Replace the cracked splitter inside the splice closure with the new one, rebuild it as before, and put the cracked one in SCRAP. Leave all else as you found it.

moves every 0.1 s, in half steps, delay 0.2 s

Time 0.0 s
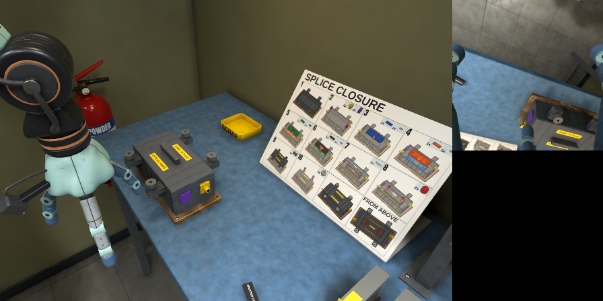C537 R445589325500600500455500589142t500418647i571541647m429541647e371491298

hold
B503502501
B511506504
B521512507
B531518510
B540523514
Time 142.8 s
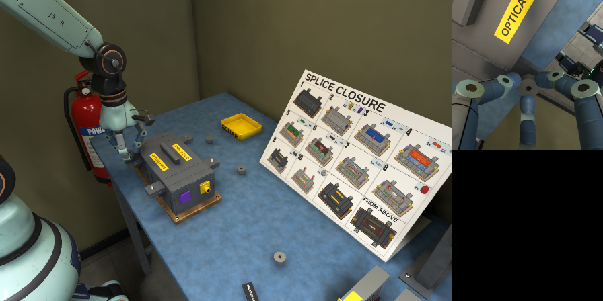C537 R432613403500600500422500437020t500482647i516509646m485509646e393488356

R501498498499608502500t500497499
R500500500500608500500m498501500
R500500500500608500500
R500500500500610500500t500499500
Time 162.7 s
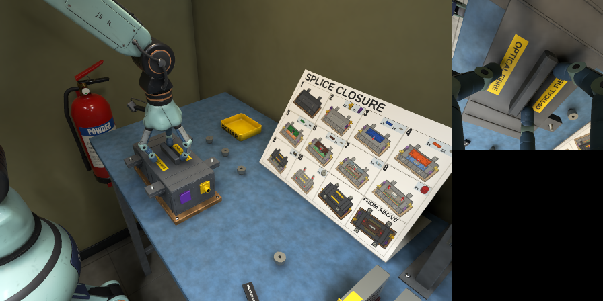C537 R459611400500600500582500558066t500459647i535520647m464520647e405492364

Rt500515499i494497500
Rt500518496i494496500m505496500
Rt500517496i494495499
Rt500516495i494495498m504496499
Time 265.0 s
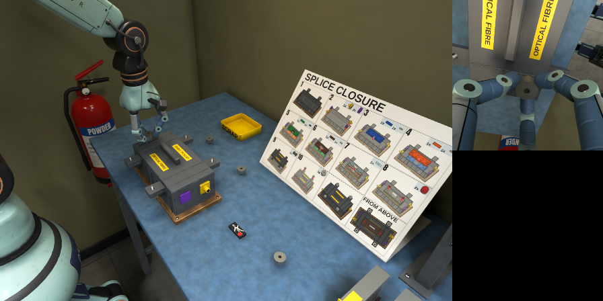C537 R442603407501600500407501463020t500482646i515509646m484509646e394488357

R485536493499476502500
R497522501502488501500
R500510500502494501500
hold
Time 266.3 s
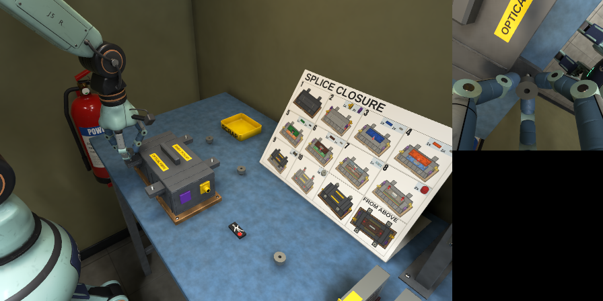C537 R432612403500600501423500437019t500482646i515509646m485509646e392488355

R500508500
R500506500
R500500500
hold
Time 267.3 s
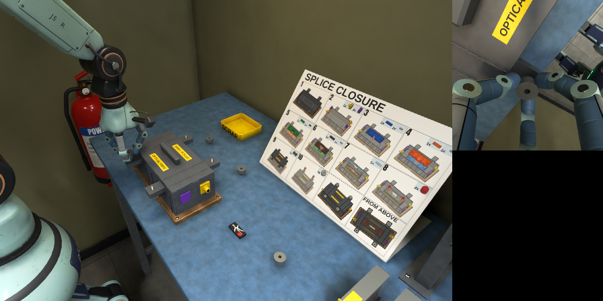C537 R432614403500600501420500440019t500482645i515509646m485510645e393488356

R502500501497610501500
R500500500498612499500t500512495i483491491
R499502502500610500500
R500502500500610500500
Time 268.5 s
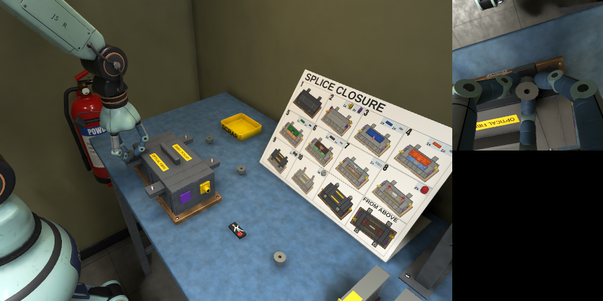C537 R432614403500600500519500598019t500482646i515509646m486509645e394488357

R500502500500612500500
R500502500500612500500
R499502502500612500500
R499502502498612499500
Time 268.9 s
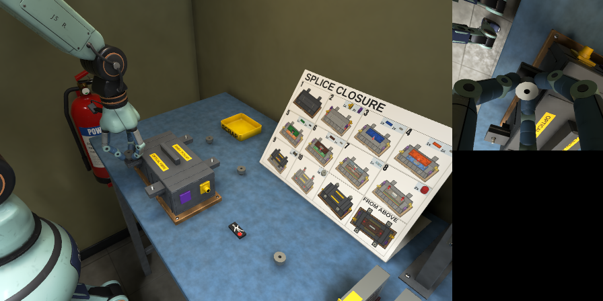C537 R432614403500600500590500543019t500482646i515509646m485509645e393488357

R500502500499610502500
R499502502500610500500
R499502502500610500500
R499502502500610500500
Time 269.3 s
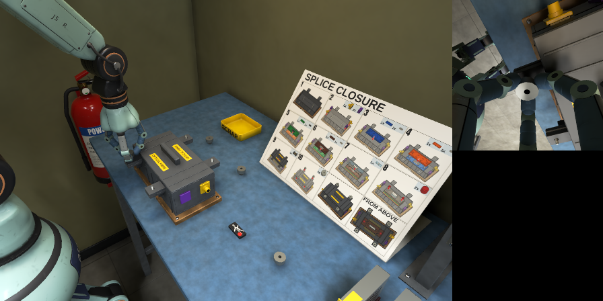C537 R432614403499600500592501461019t500482646i515509645m485509645e394488357

R499502502498612499500
R499502502498612499500
R499502502500610500500
R499502502500612500500
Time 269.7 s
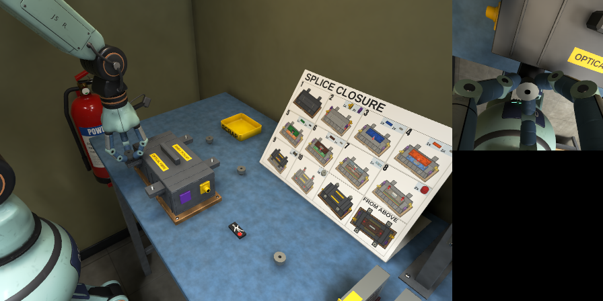C537 R432614403500600500532500405019t500483646i515509646m485510645e394488357

R499502502500604500500
R499502502500564500500
R499502502500520500500
hold
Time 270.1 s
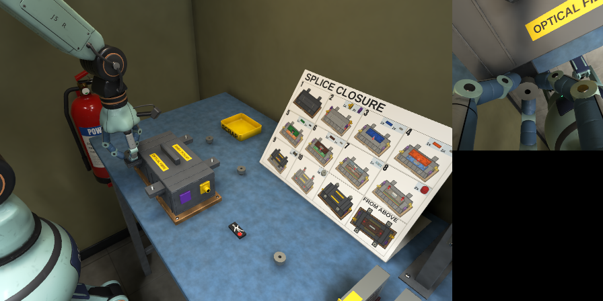C537 R432614403500600500457500410019t500483646i515509646m485510645e393488357

hold
R499496502t500509496i488493494m511491494
R499490502500492500500t500503499i496497498m504497498
R499492502500454500500t500499500i501500500m499501500
R499494502500412500500t500497500i502501500m498502500
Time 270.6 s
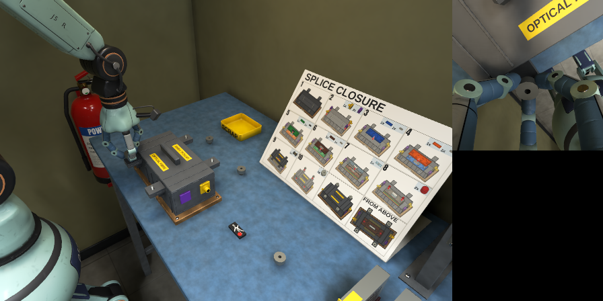C537 R432614403500600500453500412019t500483646i515509646m485510645e393488356

R502496501500394500500i501500499
R502498501502390501500
R500500500502388501500
R500500500500388500500
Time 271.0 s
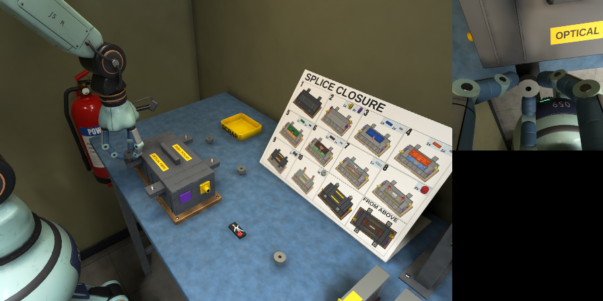C537 R432613403500600500496500400024t500480646i518511647m484511646e393488356

R500500500500390500500m500499500
R500500500500388500500i501500500
R500500500500390500500
R500500500500392500500
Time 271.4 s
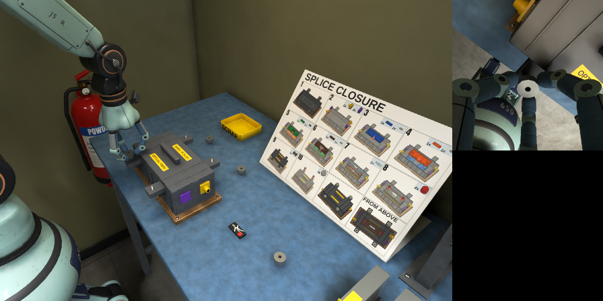C537 R432613403500600500579500439026t500479646i518511646m482512646e393488356

R500502500502390501500t500499500i501501500m499500500
R500500500502390501500t500498500m498500500
R500500500500390500500
R500500500500388500500
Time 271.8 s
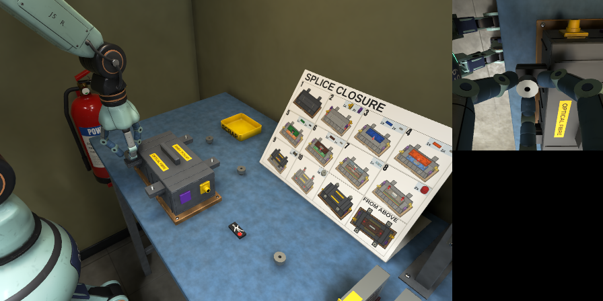C537 R432613403500600500600500507026t500479646i518511646m482511646e393488356

R500500500500390500500i501500501
R500500500500390500500
R500500500500390500500
R500500500500388500500
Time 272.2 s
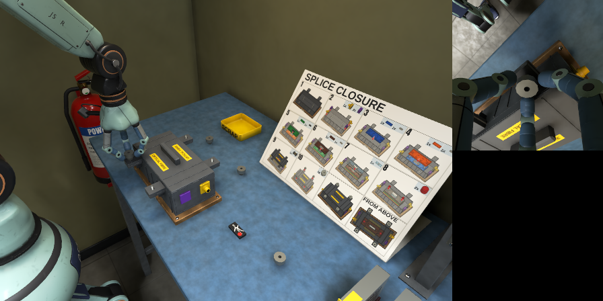C537 R432613403500600500561500580029t500477646i519511646m481511646e393488356

R500500500500390500500m499500501
R500500500500390500500
R500500500502388501500
R500500500502388501500
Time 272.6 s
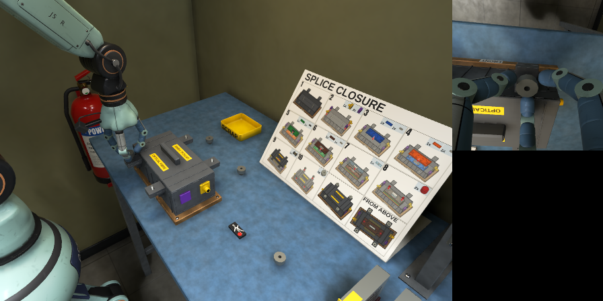C537 R432613403500600500472500596030t500477646i520511647m480511646e393488356

R500500500500390500500
R500500500500390500500
R500500500501390498500
R500500500501390498500
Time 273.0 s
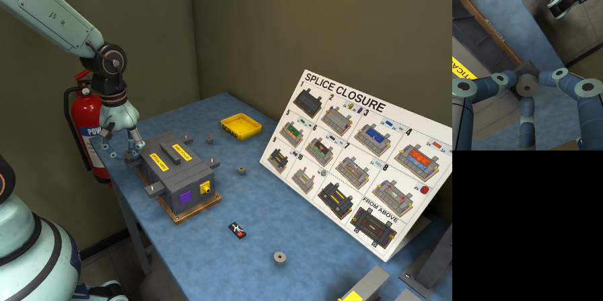C537 R432613403500600500410500543030t500477646i520511647m479511647e393488356

R500500500500388500500
R500500500500396500500
R500500500500438500500
hold
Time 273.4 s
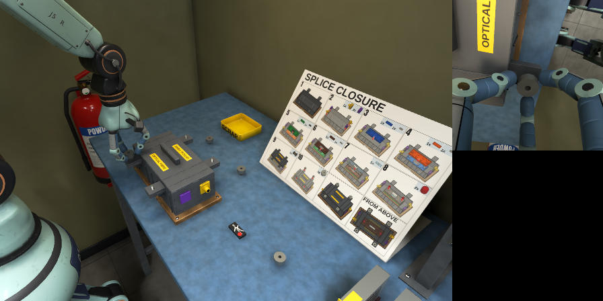C537 R432613403500600500408500461030t500477646i520511647m479511647e393488356

R500500500500496500500
hold
hold
R500502500t500504501i495497500m505497500
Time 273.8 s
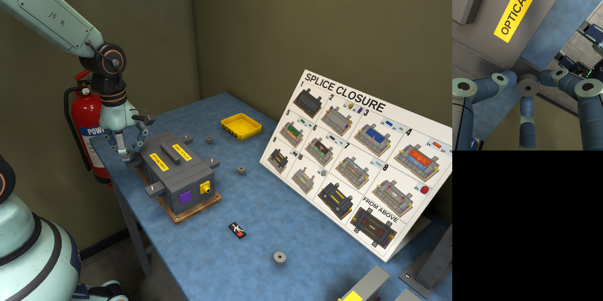C537 R432613403500600500423500437030t500477646i520511647m479511647e393488356

R500504500
Rt500504501i495497500m506497500
R500502500500508500500t500503500i499500500m506497500
R500502500500548500500t500503498i496498498m504498498
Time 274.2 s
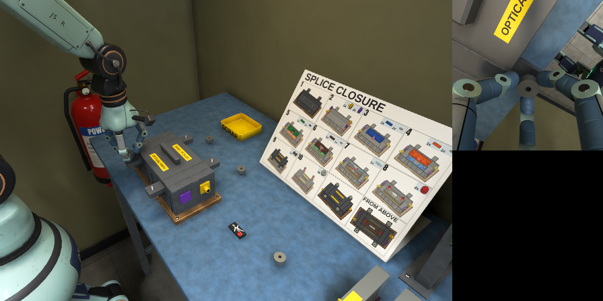C537 R432613403500600500423500437023t500480647i517510647m483509647e393488356

R500502500500588500500t500509496i488494494m510494494
R500502500500606500500t500513494i481491490m516490490
R500500500500612500500t500515493i480490489m517489489
R500500500500612500500
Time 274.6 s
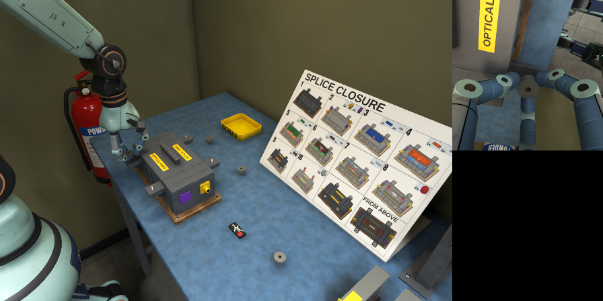C537 R432613403500600500403500476020t500482647i517509647m485509647e393488356

R500500500500608500500
R500500500500610500500i480492489
R500500500499612502500i480492490
R500500500499612502500
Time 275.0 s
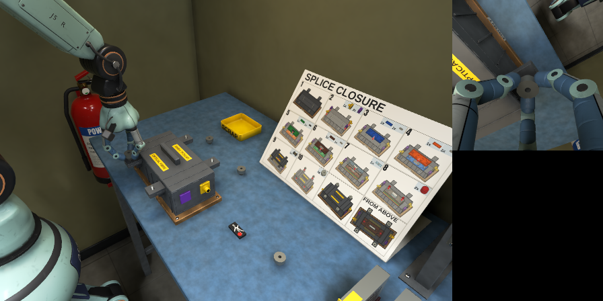C537 R432614403500600500418500557019t500482646i516508646m486509646e393488356

R499500502500612500500
R499500502500610500500
R500500500500612500500
R500500500500612500500
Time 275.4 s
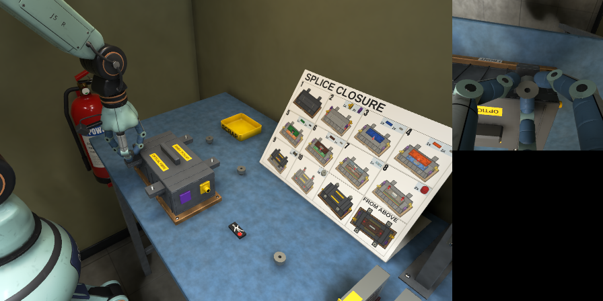C537 R432614403500600500487500599019t500482646i516508646m485508646e393488356

R500500500500610500500
R500500500499610502500
R500500500499610502500
R500500500498610499500
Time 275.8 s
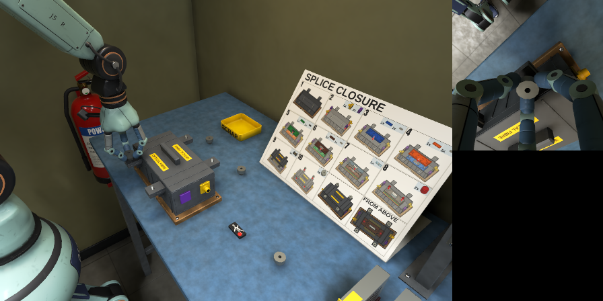C537 R432614403500600500566500575019t500482646i516508646m485508647e393488356

R500500500498610499500
R500500500500610500500
R500500500500612500500
R500500500500610500500
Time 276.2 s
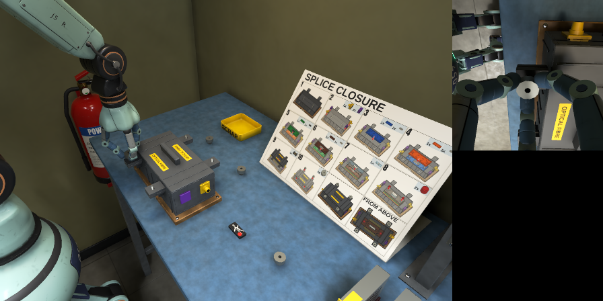C537 R432614403500600500600500501019t500483646i516508646m485508647e393488357

R500500500500608500500i481493490m518489489
R500500500500610500500
R500500500500612500500
R500500500498610499500
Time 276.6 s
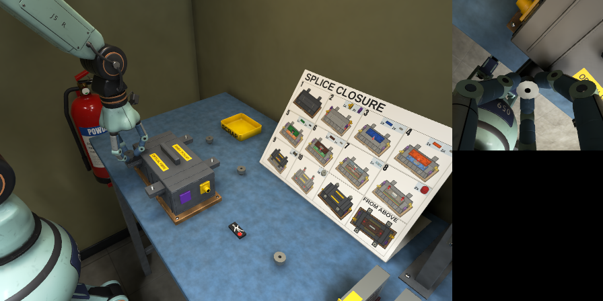C537 R432614403500600500568500427019t500483646i515509646m485508647e393488356

R500500500498612499500
R500500500500610500500
R500500500500602500500
R500500500500564500500
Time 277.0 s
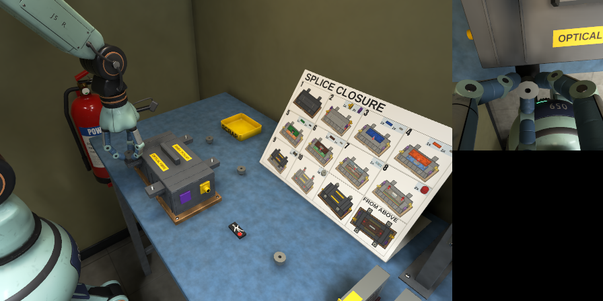C537 R432614403500600500490500400019t500483646i515509646m485508647e393488357

R499500502500522500500
Rt500509496i486495494m513492493
Rt500510496i485495493
Rt500508496i488495494m511493494
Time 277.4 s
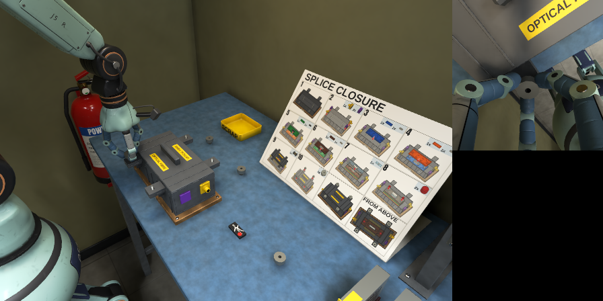C537 R432614403500600500453500412019t500483646i515509647m485508647e393488356

R500498500t500503499i496498498m504497498
R500494500500492500500t500499500i501500500m499500500
R500494500500454500500t500497500i502501500m498501500
R500496500500412500500t500496500i503502500m497502500
R500500500500394500500
R500500500502390501500
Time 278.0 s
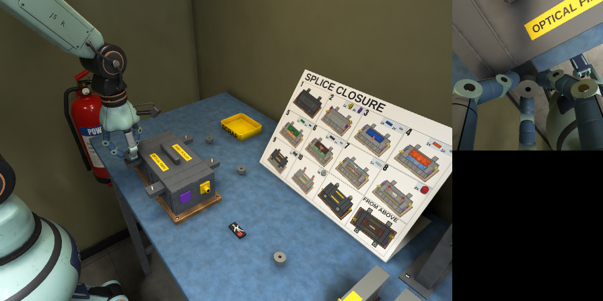C537 R432613403500600500467500406024t500480647i517510647m482509647e393488356

R500500500502390501500
R500500500500388500500
R500500500500390500500
R500500500500390500500m500501500
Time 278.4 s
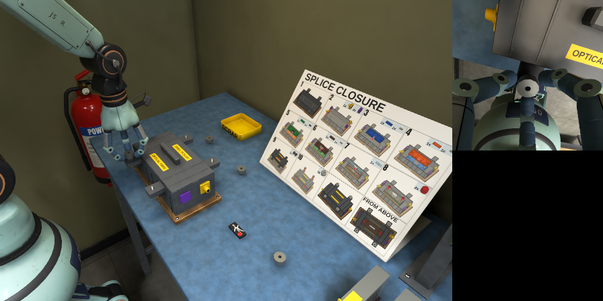C537 R432613403500600500547500412029t500477647i519511647m480511647e393488356

R500500500500388500500
R500500500502388501500
R500500500502390501500
R500500500500390500500
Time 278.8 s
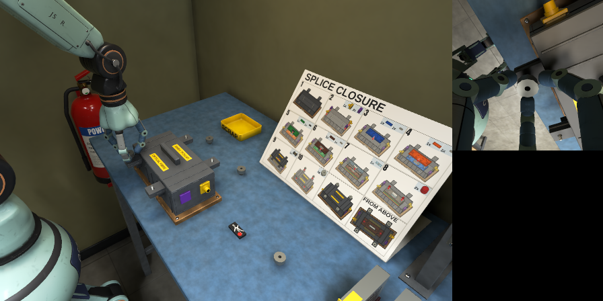C537 R432613403500600500597500476029t500477647i520512647m480511647e393488356

R500500500500390500500
R500500500500388500500
R500500500500388500500
R500500500500390500500
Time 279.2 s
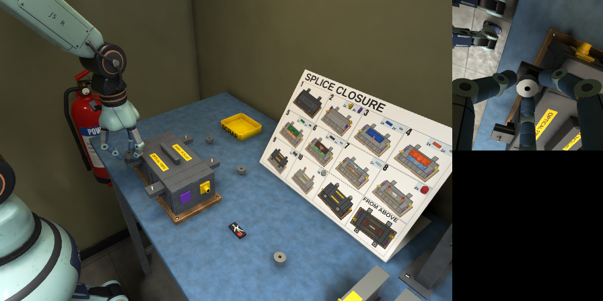C537 R432613403500600500588500547029t500477647i520512647m480512647e393488356

R500500500502392501500
R500500500502390501500
R500500500500388500500
R500500500500388500500
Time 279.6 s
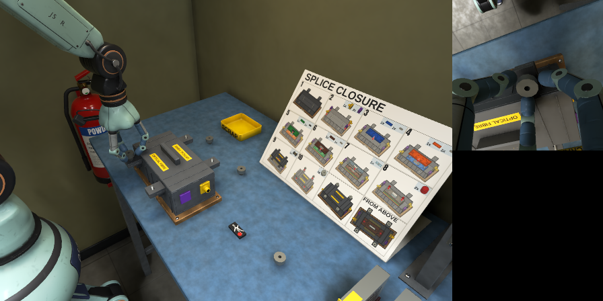C537 R432613403500600500524500597029t500477647i520512647m480512647e393488356

R500500500500392500500
R500500500501392498500
R500500500501390498500
R500500500500390500500
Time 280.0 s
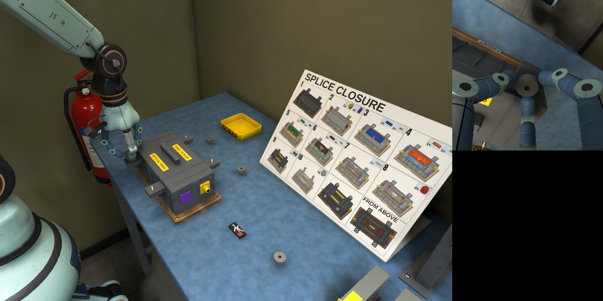C537 R432613403500600500435500576029t500477647i520512647m480512647e393488356

R500500500500390500500
R500500500500390500500
R500500500500390500500
R500500500502396501500
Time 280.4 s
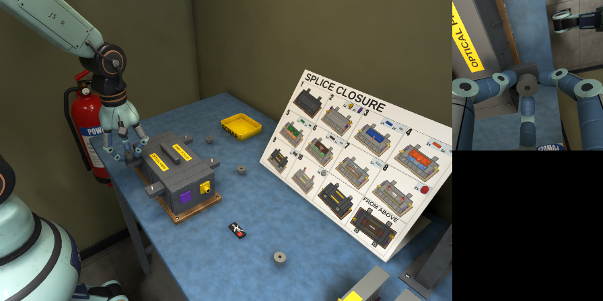C537 R432613403500600500400500503029t500477647i520512647m480512647e393488356

R500500500502434501500
hold
hold
R500500500500500500500
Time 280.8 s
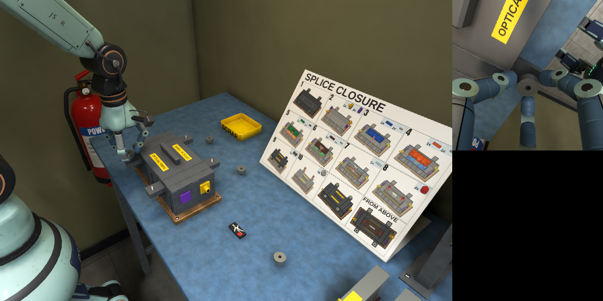C537 R432613403500600500421500438029t500477647i520512647m480512647e393488356

hold
Rt500506500i495497500m505497500
R500502500
R500504500t500506500i495497500m505497500
R500504500t500502499i497498499m503498499
R500504500498508499500t500507497i491494495m509495495
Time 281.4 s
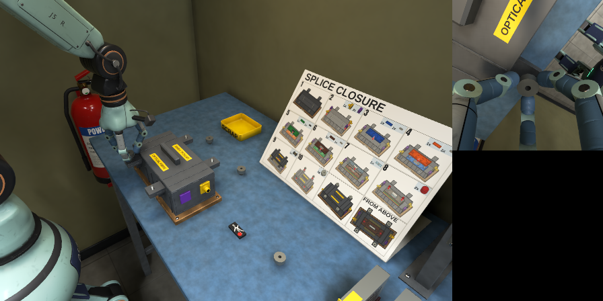C537 R432613403500600500422500437023t500481647i517510647m483510647e393488356

R500502500498546499500t500512494i485491491m515491491
R500502500500588500500t500515493i481489489m519489489
R500502500500606500500m518489490
R500500500500610500500t500514493m517490490
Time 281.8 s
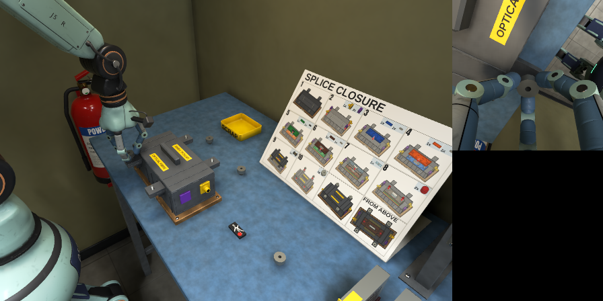C537 R432613403500600500414500449020t500483647i516509647m485509647e393488356

R500500500500610500500i481490489
R498502499500610500500
R498502499499610502500
R498500499499610502500
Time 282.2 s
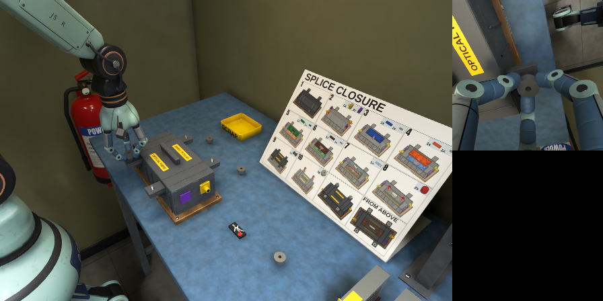C537 R432613403500600500404500529019t500483646i516509647m485509646e393488356

R498500499500610500500
R498500499500610500500
R497500501500612500500
R499502502500610500500
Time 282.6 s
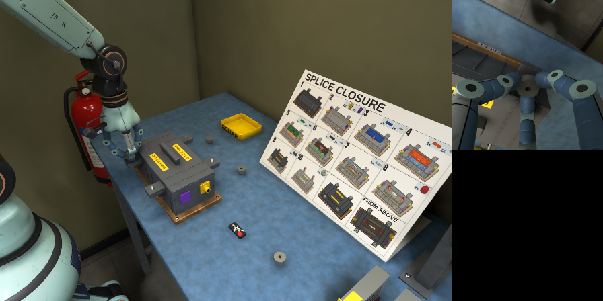C537 R432613403500600500457500590019t500483646i516509647m485508646e393488356

R499502502500608500500
R499500502499610502500
R499500502499610502500
R499502502500612500500
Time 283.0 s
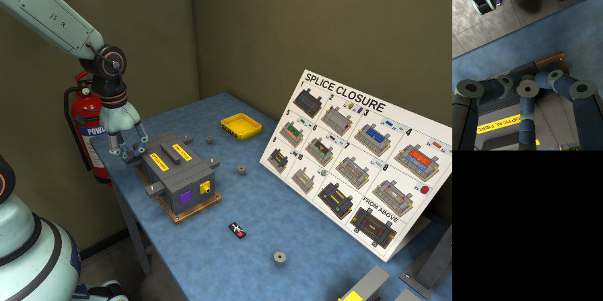C537 R432614403500600500539500592019t500483646i516509647m485508646e393488356

R499500502501610498500
R499500502500610500500
R501502503500612500500
R501500503500610500500
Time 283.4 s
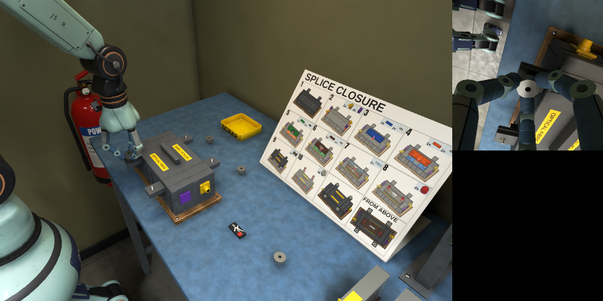C537 R432614402500600500595500532019t500483646i516509647m485508646e393488356

R501500503500608500500
R501502503500612500500
R501500503500612500500
R502500501498610499500
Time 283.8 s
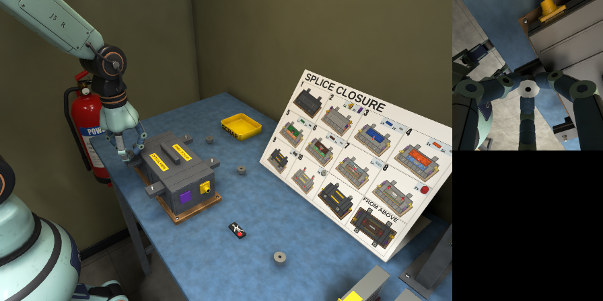C537 R432614403500600500587500451019t500483646i515509646m485508646e393488356

R502502501498610499500
R502502501500610500500
R502500501500608500500
R500500500500602500500
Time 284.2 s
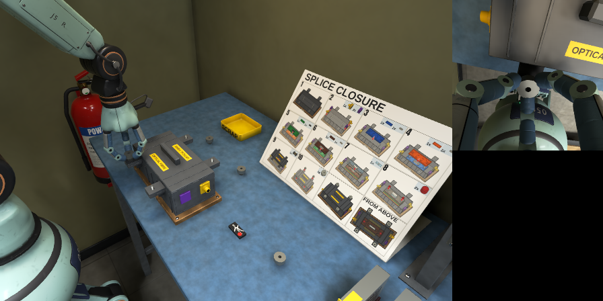C537 R432614403500600500531500405019t500483646i515509646m485508646e393488357

R500502500500564500500
hold
Rm518492490
hold
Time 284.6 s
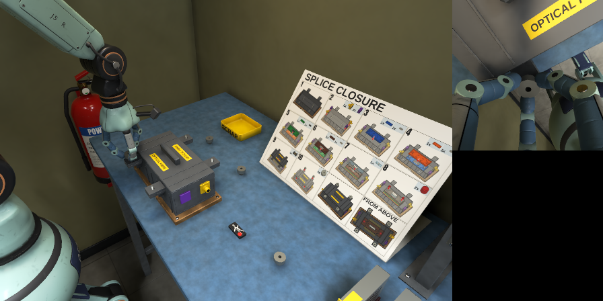C537 R432614403500600500457500410019t500483646i516509647m485509646e393488356

R500500500t500510495i486492493m514493493
R500498500t500504499i495497498m505497498
R500496500500492500500t500499500i501500500m499500500
R501496498500454500500t500497500i502501500m497501500
R500496500500412500500t500496499i503502499m497502499
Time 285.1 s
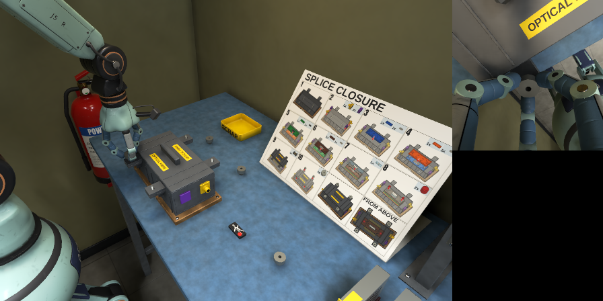C537 R432613403500600500454500411021t500482647i517509647m484509647e393488356

R502498501500392500500
R502500501500388500500m498501500
R500500500502390501500t500499500
R500500500502390501500
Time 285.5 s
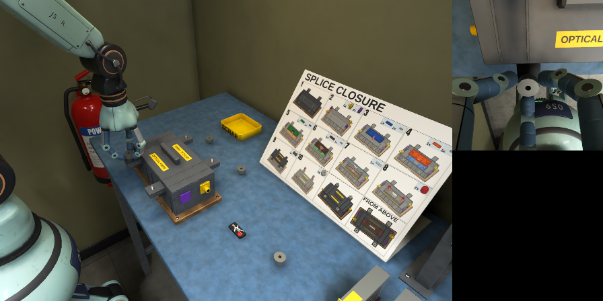C537 R432613403500600499517500402028t500478646i519511646m481511646e393488356

R500500500501392498500m499501500
R500500500500392500500
R500500500500388500500
R500500500502390501500
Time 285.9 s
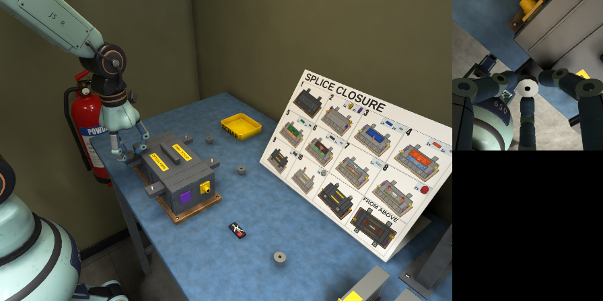C537 R432613403500600500578500438029t500478646i520512646m480511646e393488356

R500500500502390501500
R500500500500388500500
R500500500500392500500
R500500500500388500500
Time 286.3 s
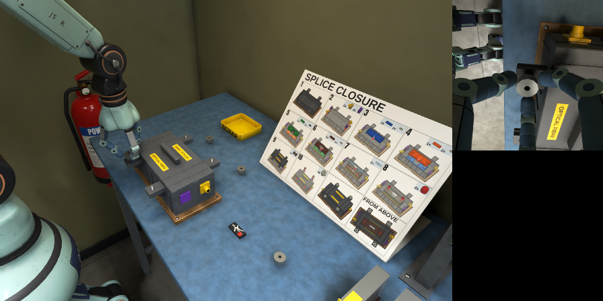C537 R432613403500600500596500528030t500478646i520512646m480512646e393488356

R500500500500390500500
R500500500500388500500
R500500500500390500500
R500500500500392500500
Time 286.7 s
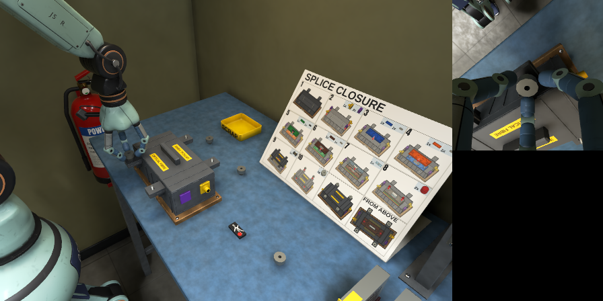C537 R432613403500600500543500590030t500478646i520512646m480512646e393488356

R500500500500390500500
R500500500500390500500
R500500500500390500500
R500500500500388500500
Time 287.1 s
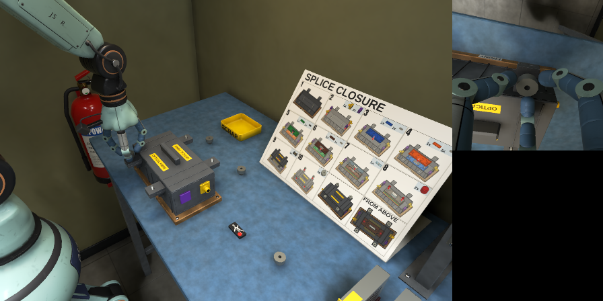C537 R432613403500600500462500593030t500478646i520512646m480512646e393488356

R500500500500390500500
R500500500502390501500
R500500500502390501500
R500500500500392500500
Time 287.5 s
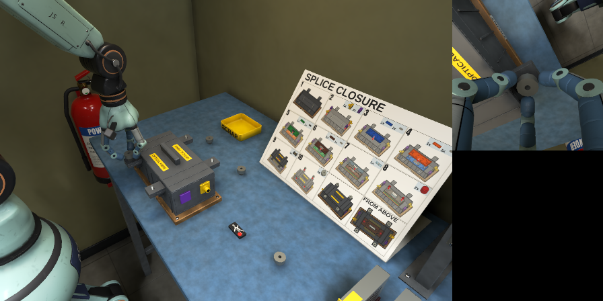C537 R432613403500600500406500533030t500478646i520512646m480512646e393488356

R500500500500390500500
R500500500500398500500
R500500500501438498500
R500500500501478498500
